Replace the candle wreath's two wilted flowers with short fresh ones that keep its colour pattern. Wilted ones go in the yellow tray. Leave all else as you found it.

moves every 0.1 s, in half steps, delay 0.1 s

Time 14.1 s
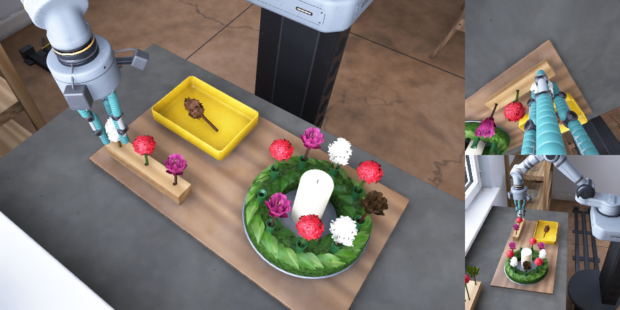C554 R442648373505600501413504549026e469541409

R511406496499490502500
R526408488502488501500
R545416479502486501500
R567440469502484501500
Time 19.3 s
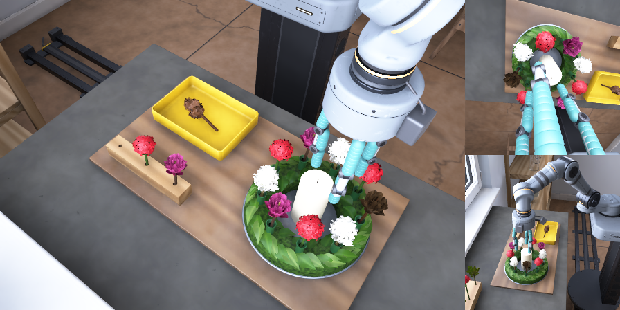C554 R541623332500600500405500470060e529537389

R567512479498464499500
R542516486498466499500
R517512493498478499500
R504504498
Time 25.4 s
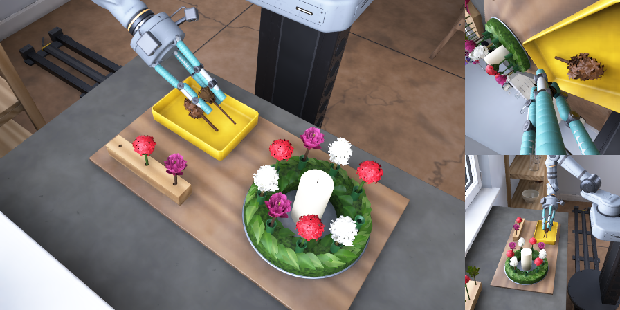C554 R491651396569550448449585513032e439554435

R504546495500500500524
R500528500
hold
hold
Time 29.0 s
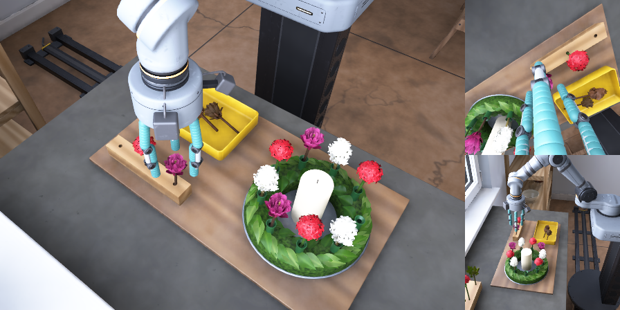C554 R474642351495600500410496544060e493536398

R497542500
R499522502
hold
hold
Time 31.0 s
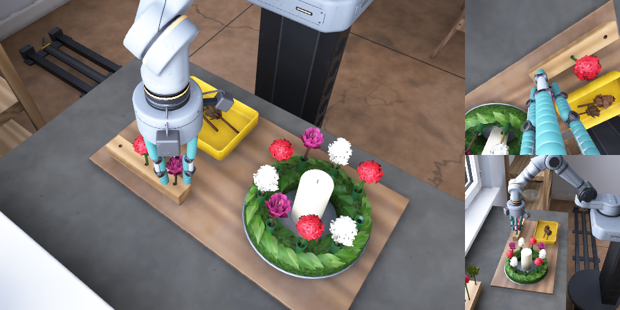C554 R474650351495600500410496544032e492540394

R518414513500488500500
R535410520501476498500
R561420516501472498500
R581432505503472497500
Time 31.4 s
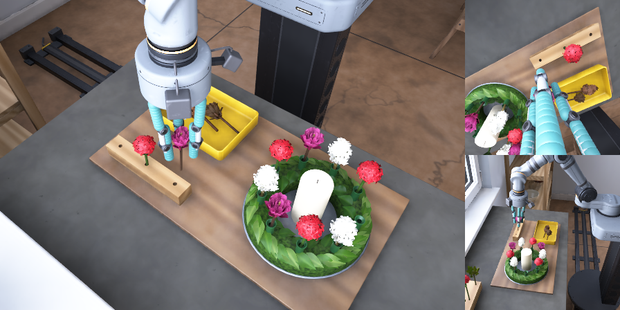C554 R479631354496600498406496533032e496532403

R596446494504472498500
R601456485503474500500
R602462481501476498500
R604464482501476498500
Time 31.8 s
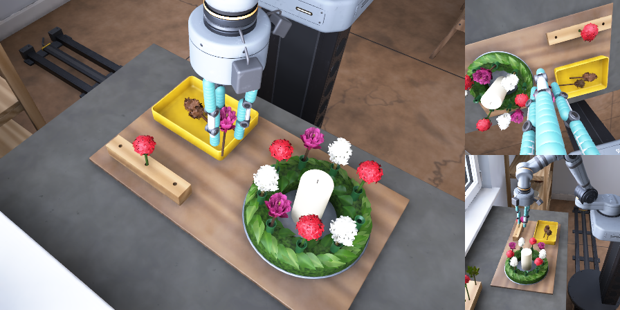C554 R499620352496600499401496514032e507527408

R602466481501474498500
R604466479501474498500
R601466479501476498500
R601466479501474498500
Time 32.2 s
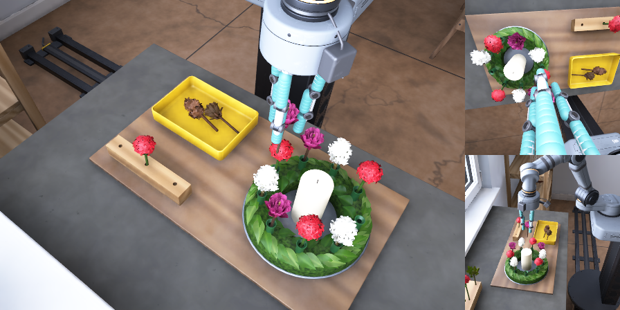C554 R521612348497600499400497495032e518526406

R602472478501472498500
R602484472501470498500
R594510463500466497500
R581536454500464497500
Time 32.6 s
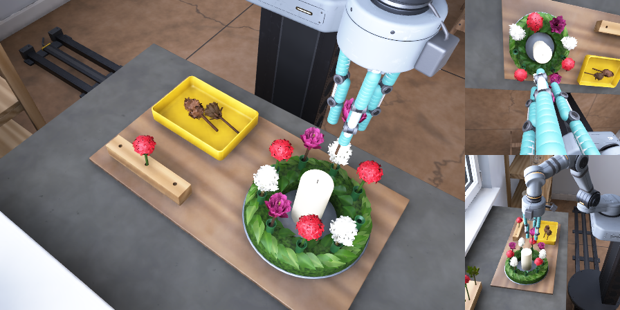C554 R543607343498600500404498473032e530529401

R558562450500466497500
R538578448500470497500
R520576456500476497500
R509564465497482497500
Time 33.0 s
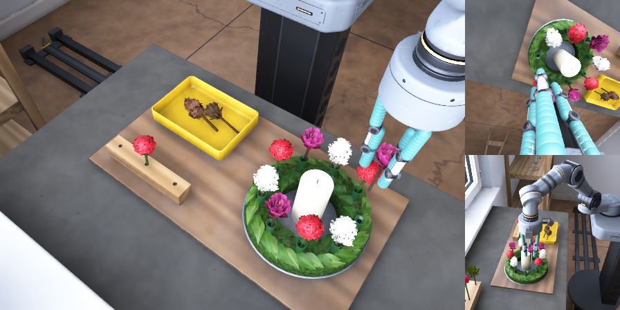C554 R555621333499600501413500451032e538539389

R499536480
hold
R496500499
R500500500500500500500
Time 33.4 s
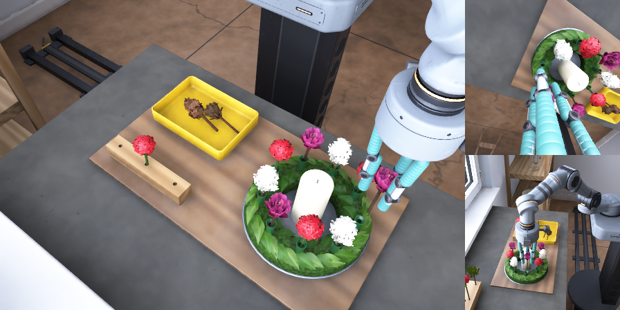C554 R555627329500600500416500446032e539543384

hold
hold
R494518500
R493538502
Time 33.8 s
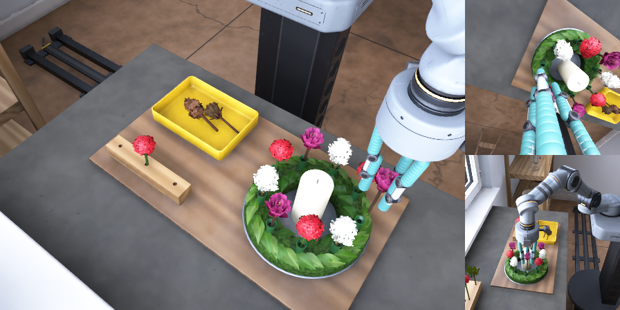C554 R555628329500600500416500446032e539543384

R496548499
R498546499
R500544500
R500538500
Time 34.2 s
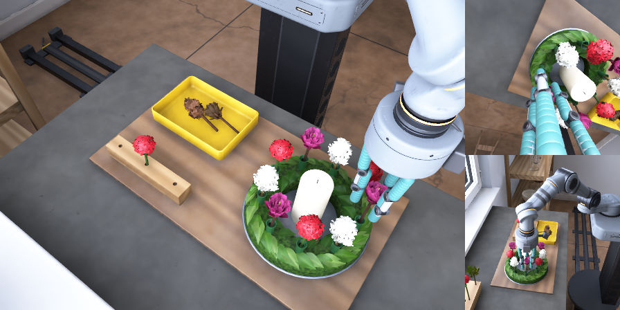C554 R554638329500600500416500446032e539546383

R500522500
hold
hold
hold
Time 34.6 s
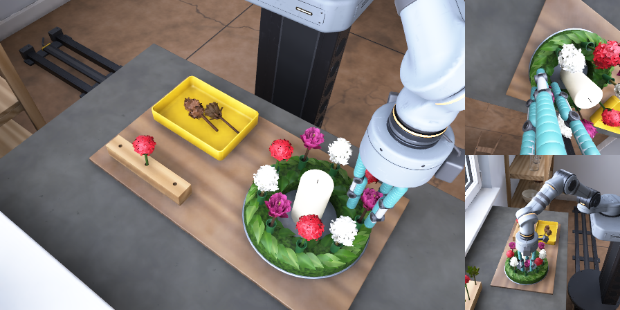C554 R554642329500600500416500446032e539548382

R501500498
R501500498500500500525
hold
hold
hold
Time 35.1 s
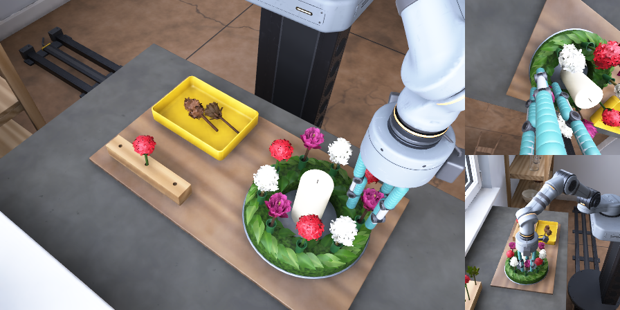C554 R554642329500600500416500446038e539548382

hold
hold
hold
hold
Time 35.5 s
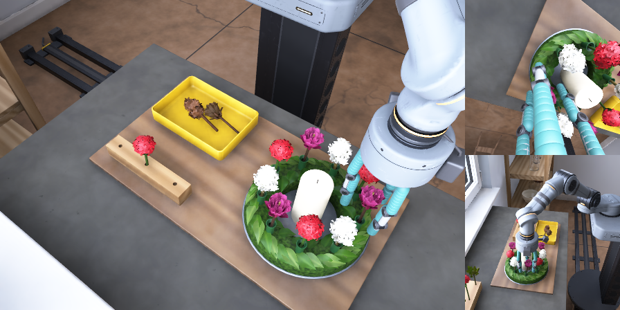C554 R554642329500600500416500446057e539548382

R500476500
R500448500
R500424503
R498414506500498500523
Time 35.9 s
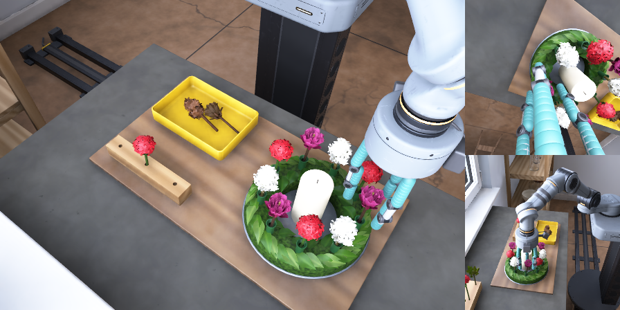C554 R554634329500600500416500446057e539546383

R497412513
R496416520
R497428521
R498448517
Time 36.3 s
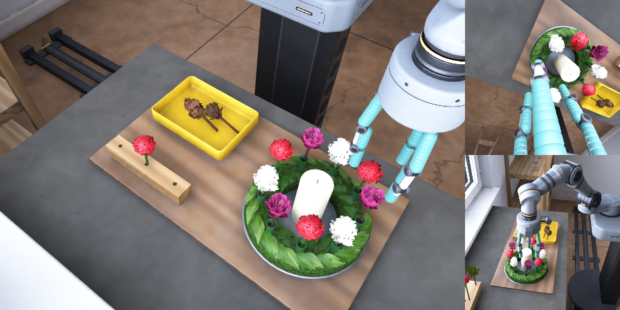C554 R554616332501600499417500445072e538539388

R499474510
hold
R498500499
hold
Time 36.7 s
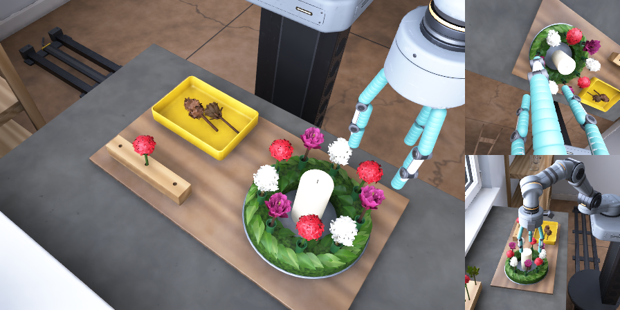C554 R553610334500600500416500445080e538537391

hold
hold
hold
hold
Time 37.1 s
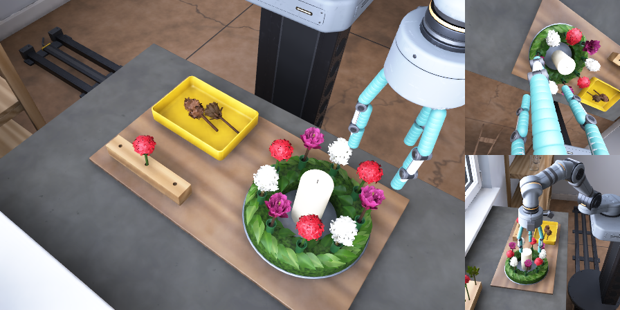C554 R553610334500600500416500445080e538537390

hold
hold
hold
hold
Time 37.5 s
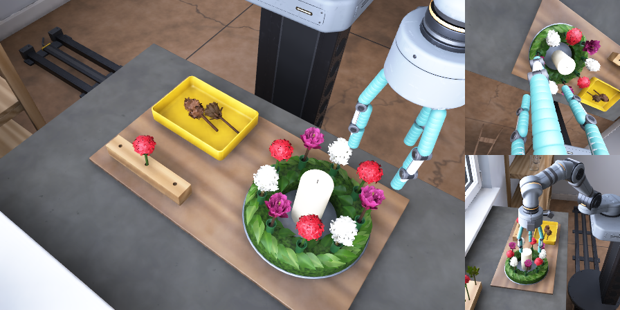C554 R553610334500600500416500445080e538537390

done
